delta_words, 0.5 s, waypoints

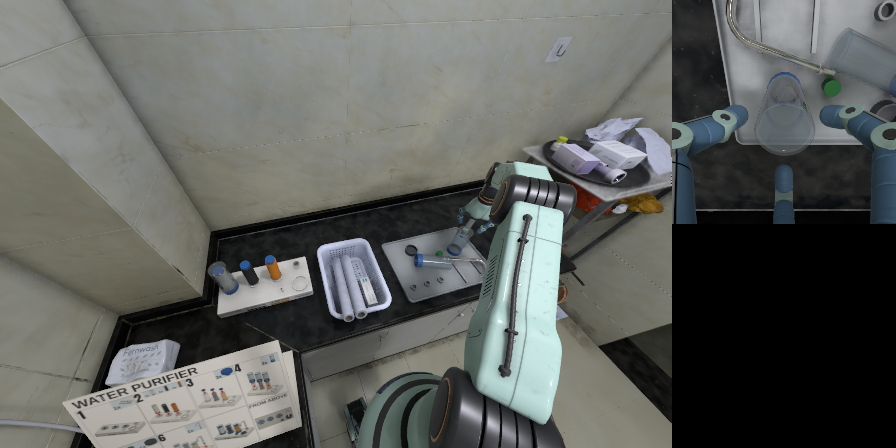R 526 672 589, 0 100 0, -97 0 25, 70, tips 0 -43 147, 37 22 147, -37 21 147. Base. Head -16 48. Camera 827, 0 74 67, 100 0 0

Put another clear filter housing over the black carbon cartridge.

R down 23 tipaway 0 open 1t500500500i500500500m500500500 B500500500
